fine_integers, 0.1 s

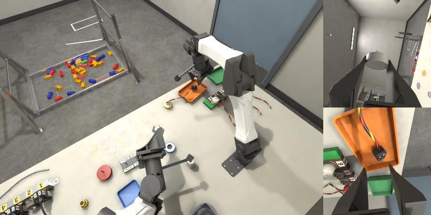R 478 -400 79, -2 -27 -96, 100 0 -3, 46. L 307 -38 190, 89 -42 17, 20 2 -98, 44. Camera 68 84 752, 48 -29 -83, -60 -80 -7
47771,-39987,7899,20794,20891,-3169,4628,30668,-3800,19024,-7774,13899,-15490,4396

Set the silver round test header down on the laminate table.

46845,-36608,10716,20215,22563,-1676,5327,30666,-3806,19025,-7769,13900,-15500,3396
